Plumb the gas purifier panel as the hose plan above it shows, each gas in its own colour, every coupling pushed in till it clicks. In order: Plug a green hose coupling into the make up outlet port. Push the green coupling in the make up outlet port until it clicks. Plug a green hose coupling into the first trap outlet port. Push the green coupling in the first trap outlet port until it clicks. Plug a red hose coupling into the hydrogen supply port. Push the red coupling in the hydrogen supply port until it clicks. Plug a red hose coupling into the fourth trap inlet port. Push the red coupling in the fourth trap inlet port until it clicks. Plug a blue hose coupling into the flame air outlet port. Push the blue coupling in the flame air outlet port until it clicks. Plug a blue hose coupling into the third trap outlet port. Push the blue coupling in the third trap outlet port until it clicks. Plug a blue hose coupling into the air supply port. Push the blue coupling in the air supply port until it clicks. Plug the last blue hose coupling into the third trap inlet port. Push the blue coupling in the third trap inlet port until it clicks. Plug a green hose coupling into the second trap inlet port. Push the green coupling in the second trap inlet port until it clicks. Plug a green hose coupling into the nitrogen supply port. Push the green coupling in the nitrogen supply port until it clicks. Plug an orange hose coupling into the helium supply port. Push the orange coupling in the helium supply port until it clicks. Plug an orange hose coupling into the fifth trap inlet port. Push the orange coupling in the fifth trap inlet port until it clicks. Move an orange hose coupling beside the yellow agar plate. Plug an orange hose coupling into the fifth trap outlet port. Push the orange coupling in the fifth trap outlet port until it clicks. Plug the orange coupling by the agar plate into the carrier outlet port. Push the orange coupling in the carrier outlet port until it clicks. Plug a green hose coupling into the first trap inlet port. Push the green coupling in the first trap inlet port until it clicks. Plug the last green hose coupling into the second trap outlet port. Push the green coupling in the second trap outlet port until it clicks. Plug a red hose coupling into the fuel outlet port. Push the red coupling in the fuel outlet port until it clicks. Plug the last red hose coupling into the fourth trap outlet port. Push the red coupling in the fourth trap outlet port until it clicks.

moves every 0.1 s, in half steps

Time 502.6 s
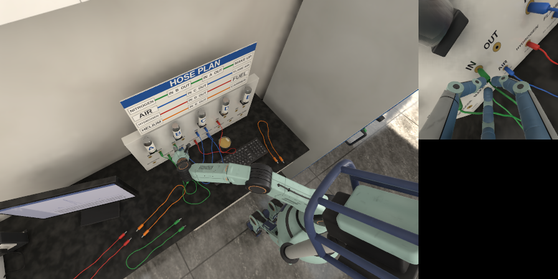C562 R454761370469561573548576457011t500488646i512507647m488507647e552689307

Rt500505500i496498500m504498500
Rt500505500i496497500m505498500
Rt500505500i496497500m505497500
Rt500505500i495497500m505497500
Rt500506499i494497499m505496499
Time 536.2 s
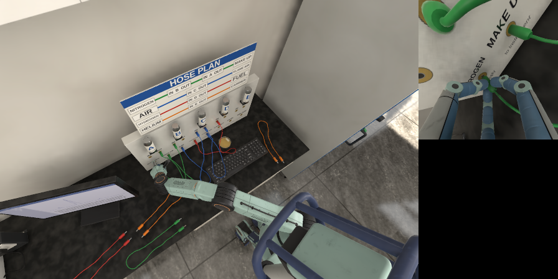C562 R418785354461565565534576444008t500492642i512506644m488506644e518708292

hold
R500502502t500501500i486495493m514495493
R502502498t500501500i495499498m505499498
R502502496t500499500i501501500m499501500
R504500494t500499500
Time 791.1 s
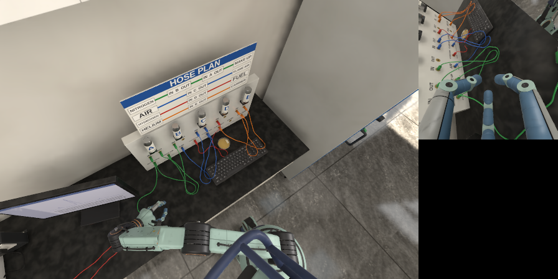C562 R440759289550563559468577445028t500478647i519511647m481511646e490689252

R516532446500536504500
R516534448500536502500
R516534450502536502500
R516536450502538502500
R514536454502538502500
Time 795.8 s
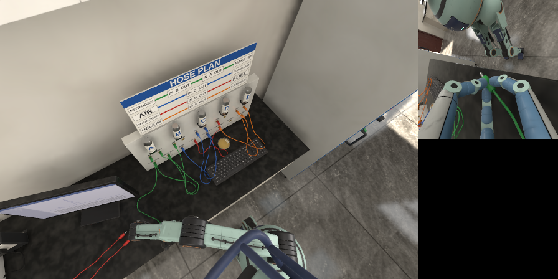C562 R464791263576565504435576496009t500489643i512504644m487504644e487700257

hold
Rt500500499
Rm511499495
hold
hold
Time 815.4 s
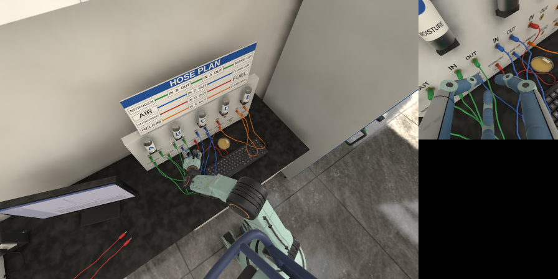C562 R476751361488552584573562472028t500478647i519511647m481511647e531652280

R506494490
R500500500
hold
R500500500
B500502500
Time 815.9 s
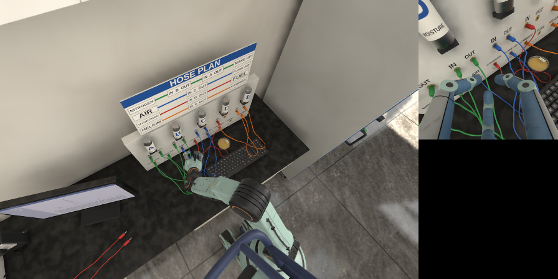C562 R477751360488552584574562472028t500478647i519511647m481511647e532651279

B500506500
B500510500
B500515500
B500519500
B501522500
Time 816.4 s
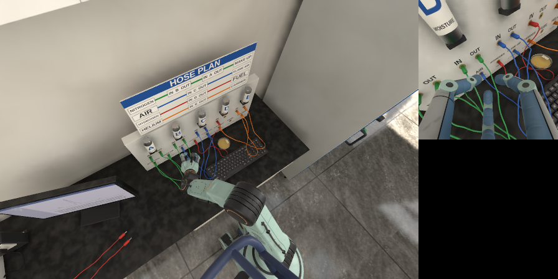C562 R472751356488553584574562472028t500478647i519511647m481511647e527651276

B501525500
B500528500
B500531500
B500534500
B501535500
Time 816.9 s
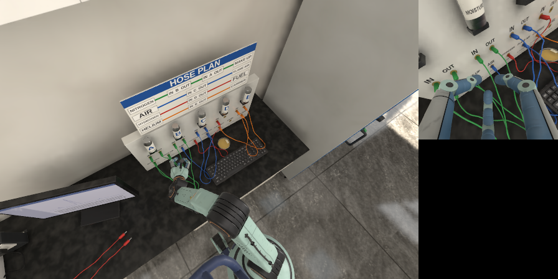C562 R458751348488553584574562472028t500478647i519511647m481511647e513651267

B501537500
B500537500
B500538500
B501537501
B501537501
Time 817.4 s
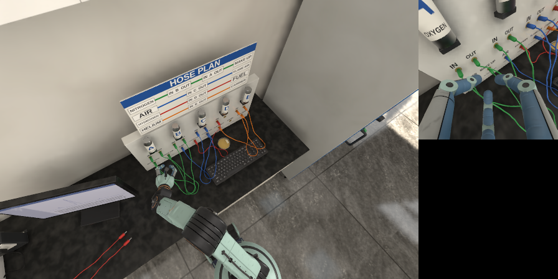C562 R440751337488552584574562472028t500478647i519511647m481511647e495651257

B500536500
B500534500
B500532500
B501530500
B501527500
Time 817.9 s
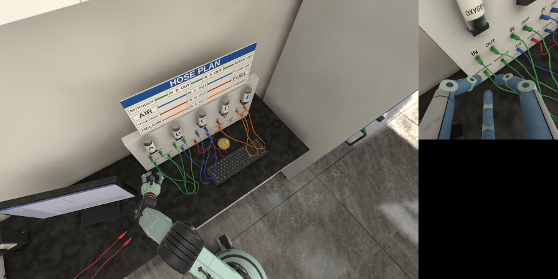C562 R425751328488552584574562472028t500478647i519511647m481511647e480651247

B500523500
B500520500
B500516500
B500512500
B500508500
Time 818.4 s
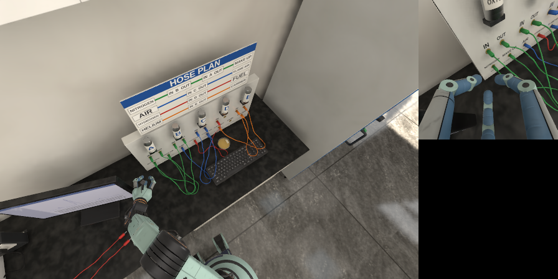C562 R416751322488552584574562472028t500478647i519511647m481511647e471651242

hold
hold
hold
hold
hold
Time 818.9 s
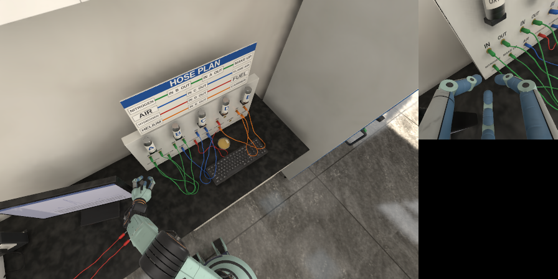C562 R415751322488553584574562472028t500478647i519511647m481511647e470651241

R506488480498506502500
R512478458498514506500
R510478436498524510500
R504488420496530512500
R498498412494532514500
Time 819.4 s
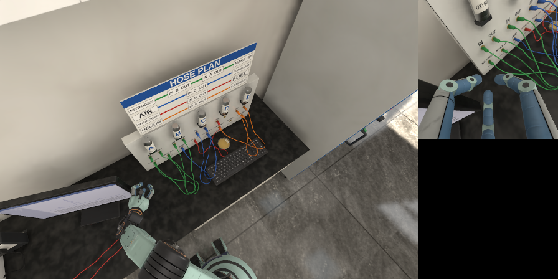C562 R417747309497554584564566460028t500478647i519511647m481511647e471647235

R494504406494534514500
R488510402496534514500
R482516398496534514500
R476520402498534512500
R472524404498532512500
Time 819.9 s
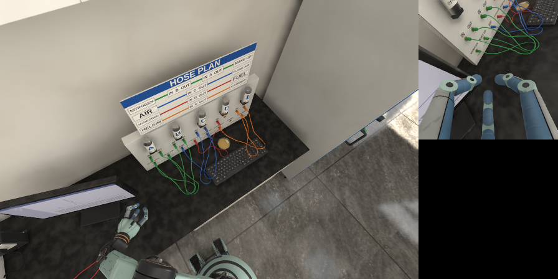C562 R414750282515558580539571441028t500478647i519511647m481511647e462650226

R466528406498532514500
R462532408498532514500
R456536410500532514500
R452540416500534514500
R450544422500534514500
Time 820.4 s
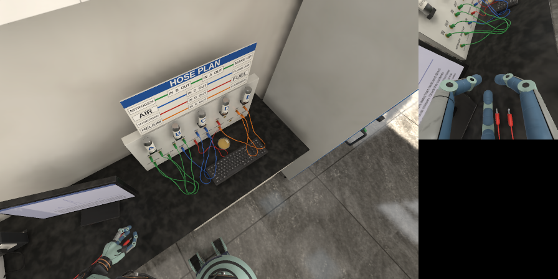C562 R405758259529561574513574434028t500478647i519511647m481511647e447661216

R448544430500532516500
R446546440502532516500
R446548448504532516500
R448550456504532514500
R452552464502532514500
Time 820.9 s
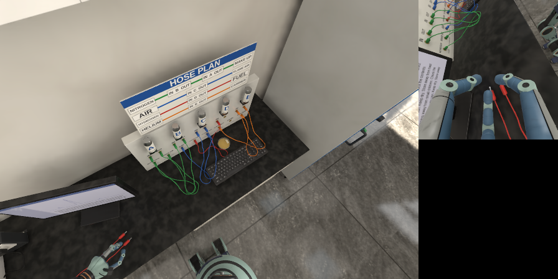C562 R389772241543564563479575438028t500478647i519511647m481511647e432681209

R456554474504532516500
R460554484506532516500
R468558492504528512500
R476558498504522510500
R488546502502512506500
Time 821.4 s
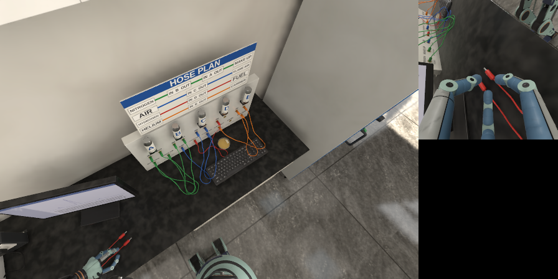C562 R380787236552568552454574450028t500478647i519511647m481511647e423703208

R498532504500506504500
R502516504
R500508502
hold
R500502500
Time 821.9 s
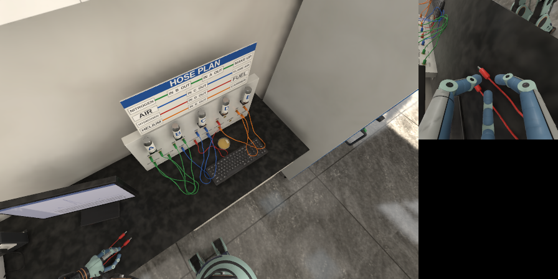C562 R379792237552568551452573452028t500478647i519511647m481511647e422707209

hold
hold
hold
R512506518502498500500
R524514536
R528518544500498500500
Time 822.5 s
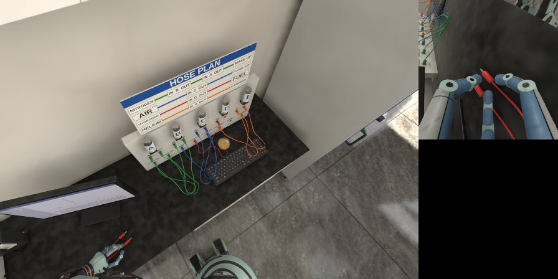C562 R383794242551568552452573452028t500478647i519511647m481511647e423705211

R526518542
R516520524500498500500
R506522508
R500520500
R500514500t500504500i497498500m503499500
